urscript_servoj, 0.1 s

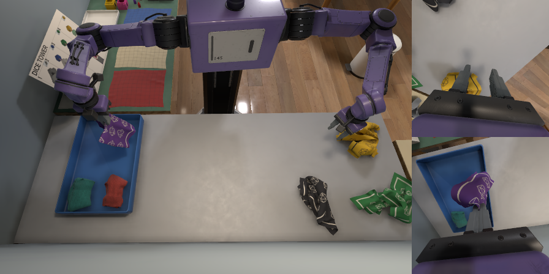R joints 121 103 79 115 -32 -142 73, 356 -489 1075, 1 1 -100, 7 100 1, 3. L joints 126 91 46 117 56 99 -72, 408 415 932, 0 0 -100, -92 -38 0, 45. Torso joints 775. Base. Camera 766 -151 1757, -42 2 -91, 8 100 -1
servoj([2.1114, 1.7920, 1.3753, 2.0119, -0.5653, -2.4706, 1.2759]) # right
rq_move(247) # right
servoj([2.1951, 1.5819, 0.8053, 2.0336, 0.9706, 1.7352, -1.2531]) # left
rq_move(133) # left
set_torso([0.775])
set_base([0.000, 0.000, 0.0000])

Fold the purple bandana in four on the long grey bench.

servoj([2.1317, 1.8246, 1.3757, 1.8636, -0.6074, -2.5329, 1.1253]) # right
rq_move(250) # right
